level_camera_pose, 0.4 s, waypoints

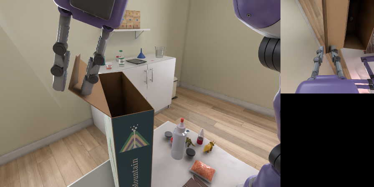R -84 64 173, -37 93 0, 88 35 32, 19. Camera 439, 0 43 90, 100 0 0
R479516293463593500588535532019

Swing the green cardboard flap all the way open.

R475522292466594499589533533014
